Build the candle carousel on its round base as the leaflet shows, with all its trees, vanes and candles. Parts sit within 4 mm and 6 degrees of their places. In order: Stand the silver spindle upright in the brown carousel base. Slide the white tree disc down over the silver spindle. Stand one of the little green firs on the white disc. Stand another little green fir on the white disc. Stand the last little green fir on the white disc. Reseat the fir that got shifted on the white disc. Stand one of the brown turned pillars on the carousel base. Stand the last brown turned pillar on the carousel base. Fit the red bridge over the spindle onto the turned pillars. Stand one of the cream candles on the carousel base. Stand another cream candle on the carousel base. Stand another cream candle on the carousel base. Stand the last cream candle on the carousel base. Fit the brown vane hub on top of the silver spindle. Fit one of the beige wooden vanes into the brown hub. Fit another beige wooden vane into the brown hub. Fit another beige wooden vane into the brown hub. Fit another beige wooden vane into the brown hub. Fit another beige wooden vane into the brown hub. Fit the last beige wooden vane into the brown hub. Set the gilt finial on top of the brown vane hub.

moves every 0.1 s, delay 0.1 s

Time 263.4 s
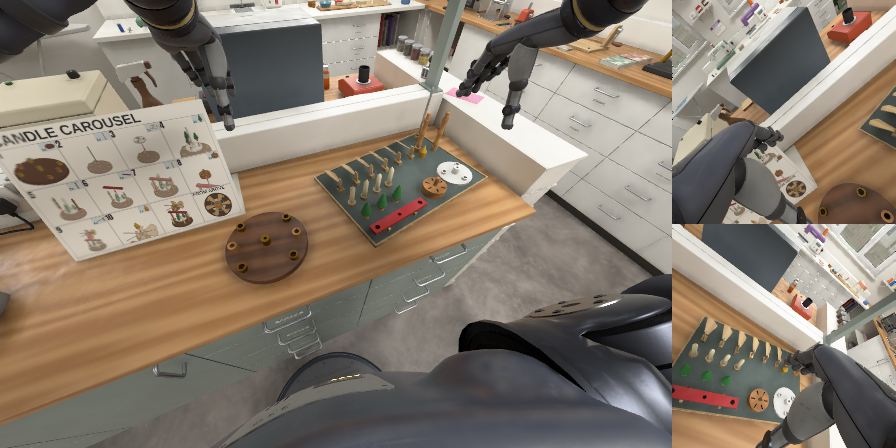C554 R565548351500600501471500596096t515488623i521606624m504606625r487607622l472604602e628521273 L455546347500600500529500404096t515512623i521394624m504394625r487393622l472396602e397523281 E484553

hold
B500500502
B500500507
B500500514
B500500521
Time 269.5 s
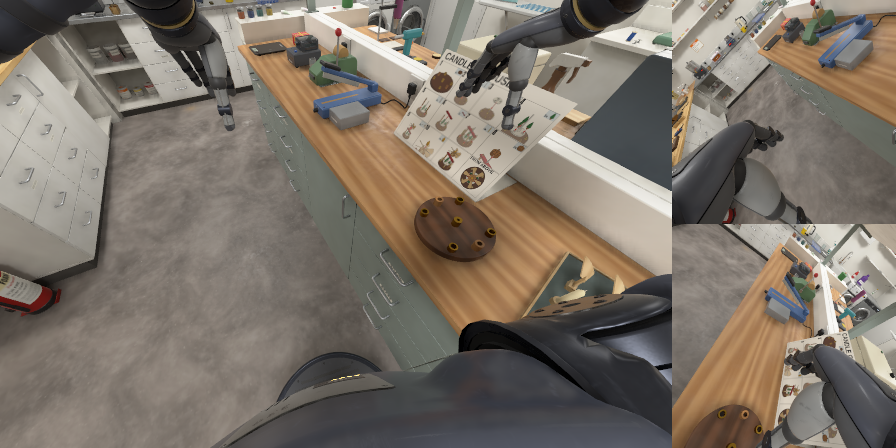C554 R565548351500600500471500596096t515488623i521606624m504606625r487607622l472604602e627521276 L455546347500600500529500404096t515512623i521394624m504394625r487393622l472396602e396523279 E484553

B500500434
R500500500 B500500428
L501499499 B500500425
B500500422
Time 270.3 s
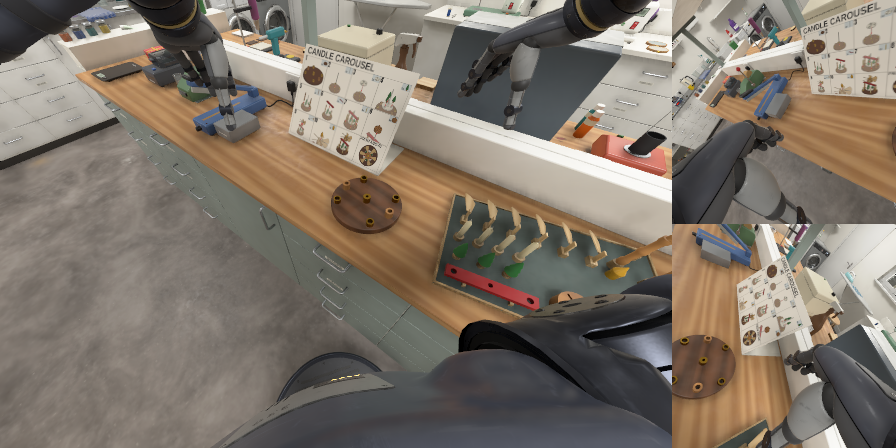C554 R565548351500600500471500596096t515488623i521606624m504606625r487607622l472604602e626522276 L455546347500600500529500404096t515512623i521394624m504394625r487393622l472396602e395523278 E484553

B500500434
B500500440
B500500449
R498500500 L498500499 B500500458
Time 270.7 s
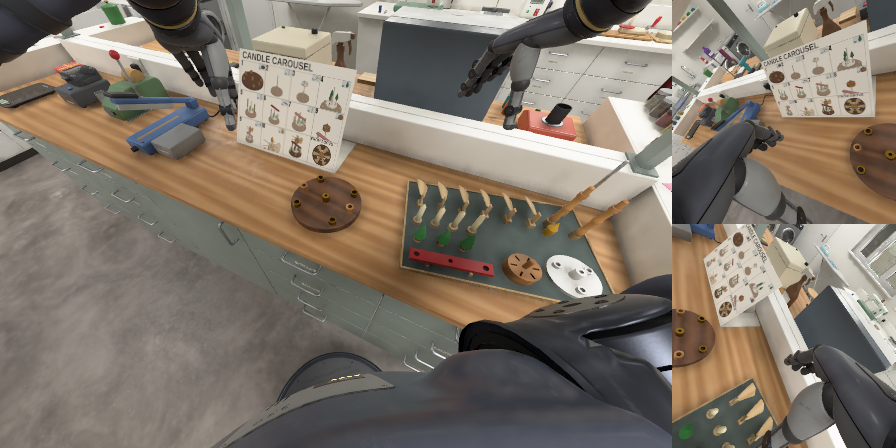C554 R565548351500600501471500596096t515488623i521606624m504606625r487607622l472604602e627522275 L455546347500600500529500404096t515512623i521394624m504394625r487393622l472396602e396523279 E484553

B500500469
R498499500 B500500480
R498499500 B500500491
L498500500
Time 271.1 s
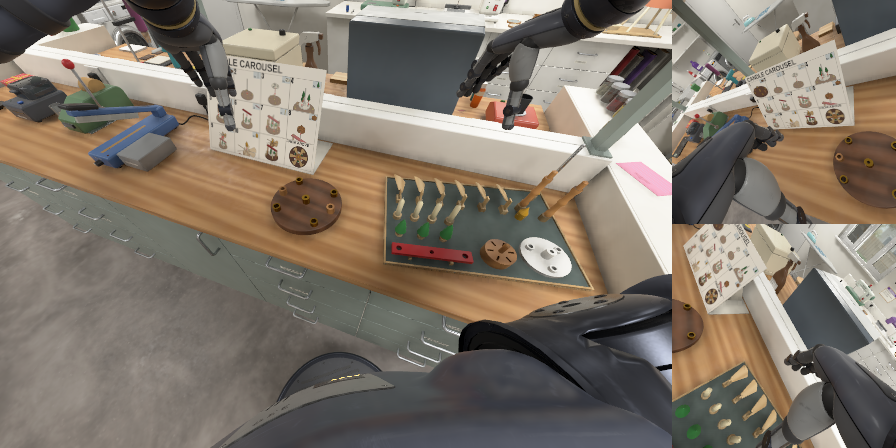C554 R565548351500600501471499596096t515488623i521606624m504606625r487607622l472604602e627522273 L455546347500600500529500404096t515512623i521394624m504394625r487393622l472396602e397523281 E484553

hold
R499500500
hold
hold
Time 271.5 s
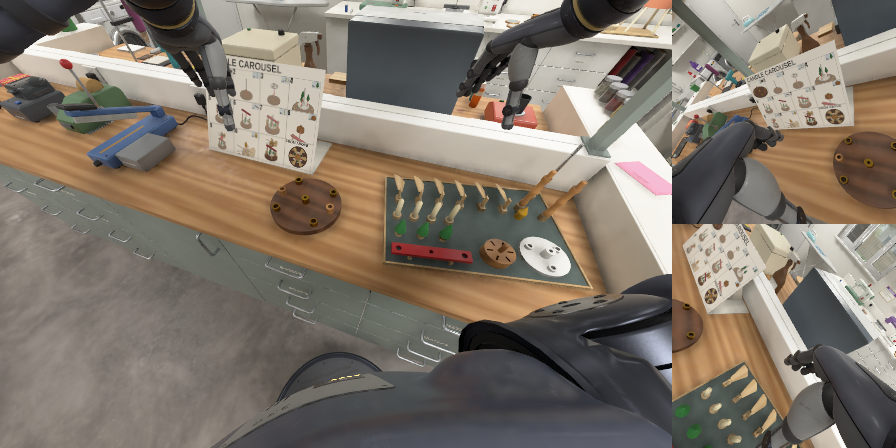C554 R565548351500600500471500596096t515488623i521606624m504606625r487607622l472604602e628521273 L455546347500600500529500404096t515512623i521394624m504394625r487393622l472396602e397524281 E484553

hold
R500497500e500497500 L500497500e500497500
R500490500e500490500 L500490500e500490500
R500482500e500483500 L500482500e500483500
R500476499e499478500 L500476499e501478500
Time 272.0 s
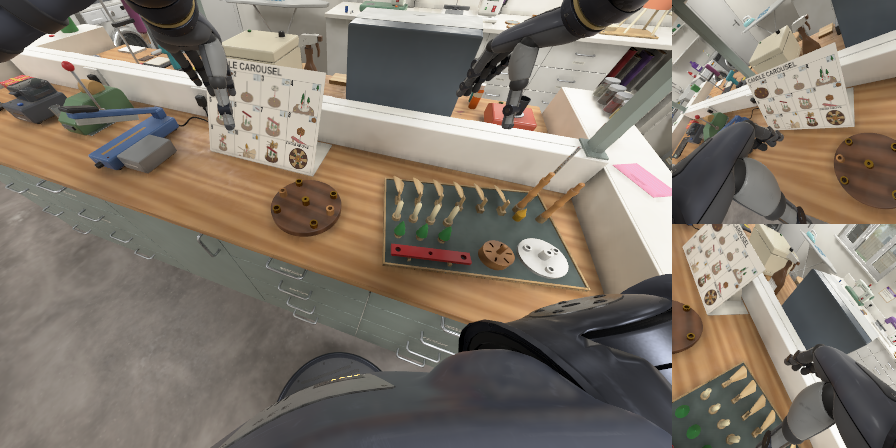C554 R565547351500600500471500596096t515488623i521606624m504606625r487607622l472604602e628522273 L455546347500600500529500404096t515512623i521394624m504394625r487393622l472396602e397524281 E484553

R500474499e499475499 L500474499e501477500
R500476500e499476500 L500475500e501477500
R499479500e500479500 L499479500e500479500
R500480500e500480500 L499481500e500480500
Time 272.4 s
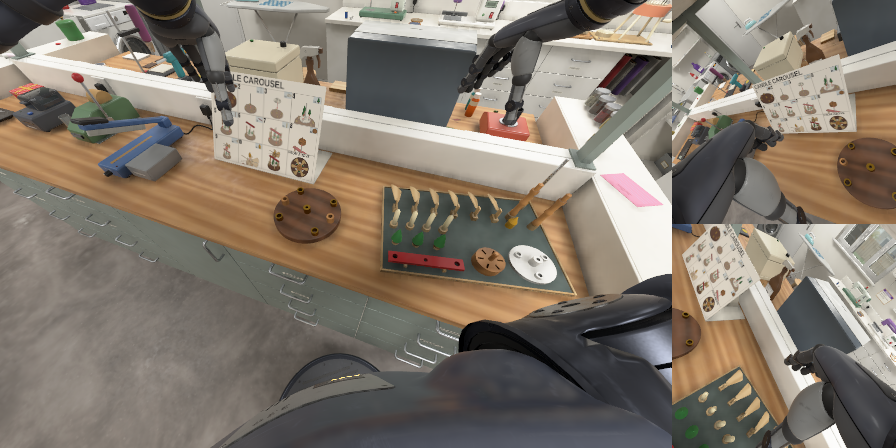C554 R565546351500600501471500596096t515488623i521606624m504606625r487607622l472604602e627521273 L455544347500600500529500404096t515512623i521394624m504394625r487393622l472396602e397524282 E484553

R500480500e500480500 L500481500e500480500
R500480500e500480500 L500480500e500480500
R500481499e500481500 L500480500e500480500
R500484499e501483501 L500484500e499482500
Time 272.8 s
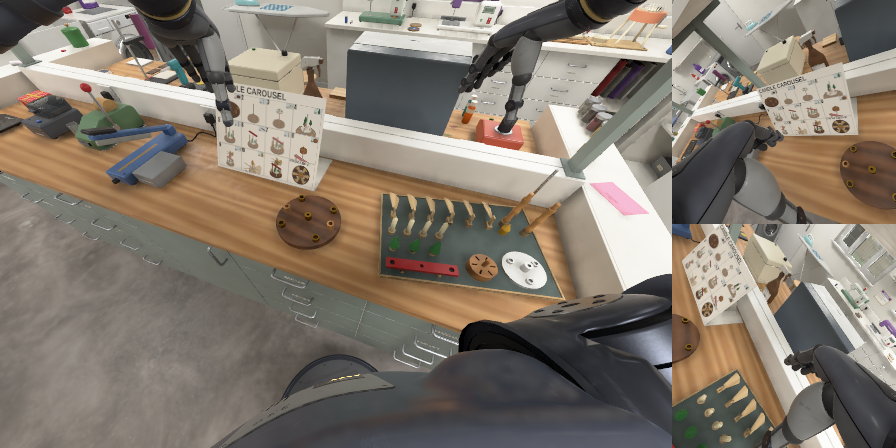C554 R565546351500600500471500596096t515488623i521606624m504606625r487607622l472604602e627521273 L455544347500600500529500404096t515512623i521394624m504394625r487393622l472396602e397524281 E484553

R500491500e502489501 L500491500e498488500
Re501496501
hold
L500500500
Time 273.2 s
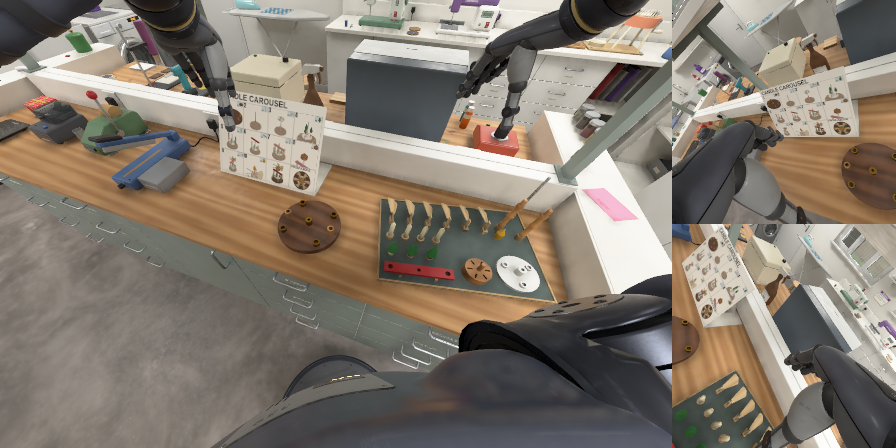C554 R565548351500600500471500596096t515488623i521606624m504606625r487607622l472604602e628521273 L455547347500600500529500404096t515512623i521394624m504394625r487393622l472396602e397524282 E484553

hold
hold
E490496
E465485
E435473
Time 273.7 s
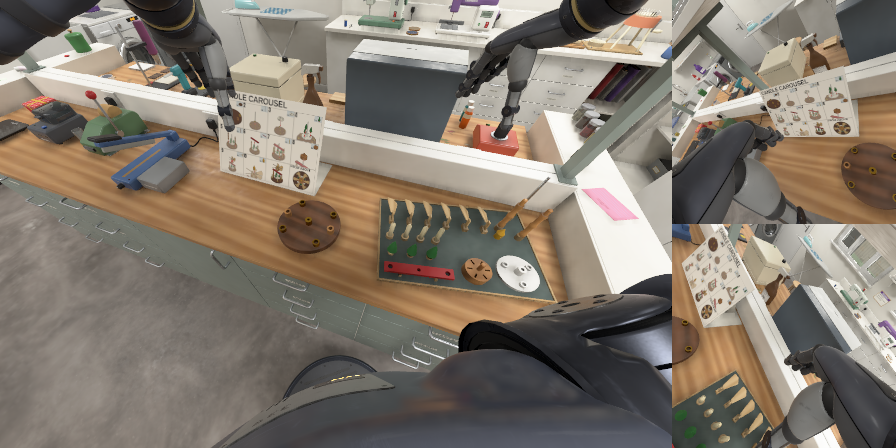C554 R564548351500600501471500596096t515488623i521606624m504606625r487607622l472604602e627521274 L454546346500600500529500404096t515512623i521394624m504394625r487393622l472396602e397524281 E483553

E415464
E415465
E437474
hold
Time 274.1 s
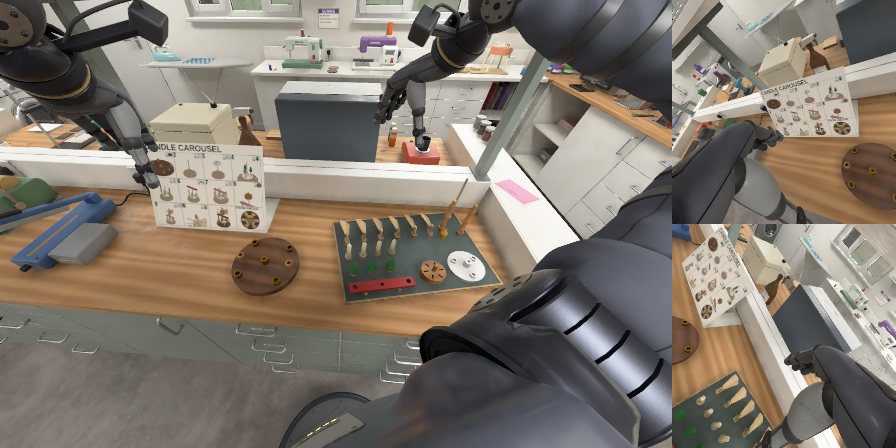C546 R525550363500600500443500582096t515488623i521606624m504606625r487607622l472604602e609524308 L421549325500600500557500418096t515512623i521394624m504394625r487393622l472396602e386526245 E466546

hold
hold
hold
hold
